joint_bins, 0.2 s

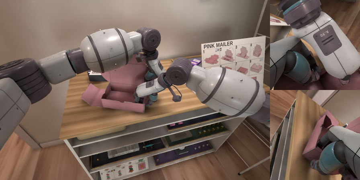R joints 89 45 -65 112 74 -62 -23, 680 -55 29, 20 -4 -98, 19 98 0, 9, tips 21 50 151, 30 79 154, 5 79 154. L joints 109 18 -79 84 87 -84 -40, 743 -72 78, 14 35 -92, 20 90 38, 0, tips 18 -44 154, 29 -54 149, 6 -60 153. Torso joints 413. Base. Head 0 41. Camera 224 -2 513, 76 0 -65, 0 -100 0

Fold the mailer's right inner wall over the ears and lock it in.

128 128 128 128 128 128 128 29 128 127 128 128 129 128 128 129 128 128 128 128 128 128 128 128 0 128 129 129 128 127 129 128 129 128 128 128 128 128 128 128
